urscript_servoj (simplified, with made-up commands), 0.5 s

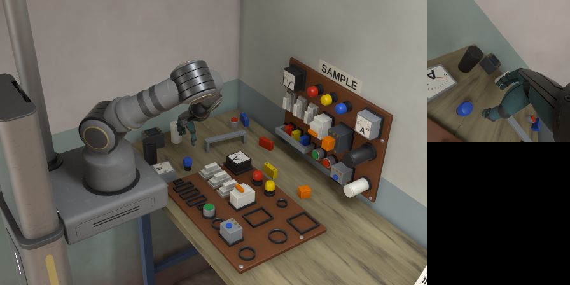R joints 48 54 63 122 -23 27 -69, 383 155 101, 0 -1 -100, 1 100 -1, 58, tips 13 4 104, 18 74 105, 4 74 105. Torso joints 590. Base. Camera -361 -1138 1081, 45 70 -56, 84 -54 0
servoj([0.8397, 0.9492, 1.1031, 2.1247, -0.3937, 0.4692, -1.1961])
rq_move(72)
set_thumb([0.013, 0.004, 0.104])
set_index([0.018, 0.074, 0.105])
set_middle([0.004, 0.074, 0.105])
set_torso([0.590])
set_base([0.000, 0.000, 0.0000])

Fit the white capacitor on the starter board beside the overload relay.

servoj([0.3459, 1.0066, 0.9732, 1.8215, -0.3756, 0.4254, -0.9838])
rq_move(71)
set_thumb([0.013, 0.003, 0.104])
set_index([0.018, 0.073, 0.105])
